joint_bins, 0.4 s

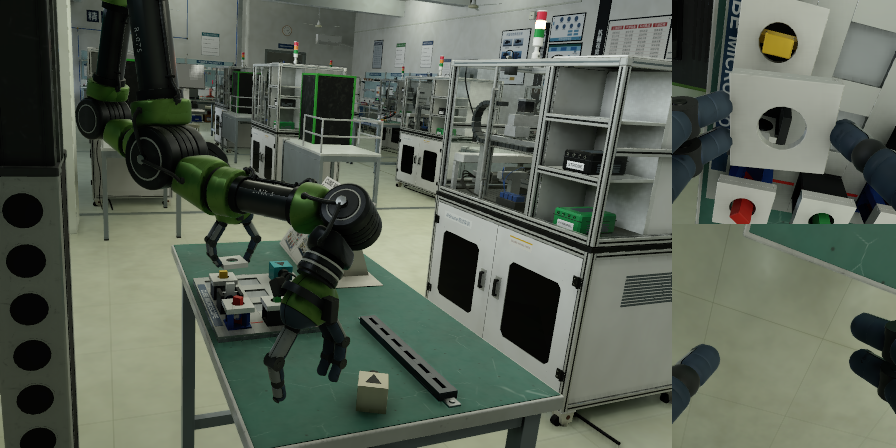R joints 50 2 88 -39 -99 -78, 267 -549 128, 0 0 -100, 91 42 0, 76, tips 0 -47 145, 12 46 147, -12 46 147. L joints -53 -22 107 -37 -68 -111, 289 47 114, -1 1 -100, 99 13 -1, 55, tips 0 35 145, 12 -37 147, -12 -37 147. Torso joints 836. Base. Camera 16 -1213 530, 38 89 -24, 93 -37 7

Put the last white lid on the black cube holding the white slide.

128 128 128 128 128 128 154 128 128 128 128 128 128 128 128 128 114 137 108 124 137 137 81 128 128 128 128 128 128 128 128 128 128 128 128 128
